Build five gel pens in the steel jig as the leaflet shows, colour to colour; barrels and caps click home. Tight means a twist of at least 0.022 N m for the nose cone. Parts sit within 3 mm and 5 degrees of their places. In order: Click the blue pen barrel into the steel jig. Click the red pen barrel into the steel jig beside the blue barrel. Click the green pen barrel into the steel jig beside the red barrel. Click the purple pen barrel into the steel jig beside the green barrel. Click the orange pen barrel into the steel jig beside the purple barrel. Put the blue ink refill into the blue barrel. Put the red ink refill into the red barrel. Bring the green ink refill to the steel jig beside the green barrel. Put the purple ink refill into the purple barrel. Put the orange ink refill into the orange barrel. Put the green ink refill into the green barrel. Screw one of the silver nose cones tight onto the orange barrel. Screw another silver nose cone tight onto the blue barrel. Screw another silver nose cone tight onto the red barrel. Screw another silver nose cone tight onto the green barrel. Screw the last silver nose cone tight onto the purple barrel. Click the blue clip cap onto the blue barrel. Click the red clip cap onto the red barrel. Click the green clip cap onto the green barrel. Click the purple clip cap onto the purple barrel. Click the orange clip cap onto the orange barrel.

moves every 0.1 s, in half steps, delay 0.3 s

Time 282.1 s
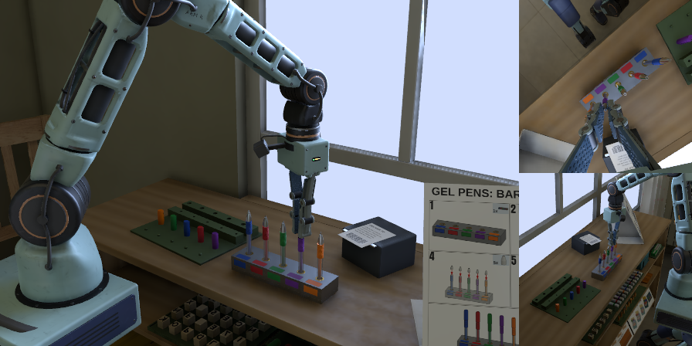C520 R519626518500600500456500590010e458511474

R500500500500616500500
R500500500500616500500
R500500500501616499500
R500500500501616499500
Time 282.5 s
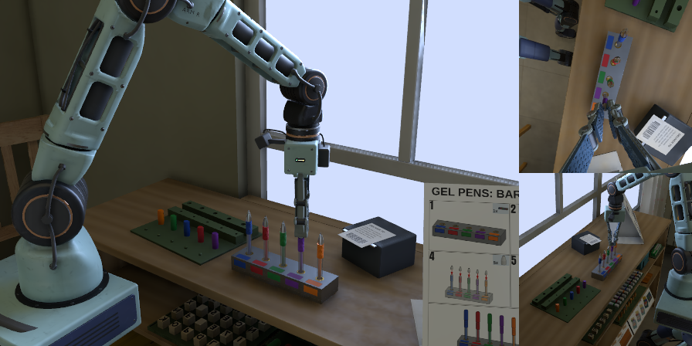C520 R519627518500600500525500597010e456511477

R500500500501612501500
R500500500501584501500
R501500501500556500500
R500500500500542500500
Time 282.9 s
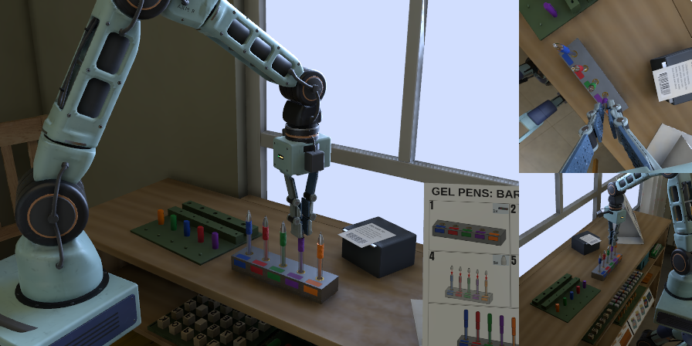C520 R519627518500600500590500543010e454510481

R500500500500538500500
R500500500500538500500
R500500500500544500500
R500500500500570500500
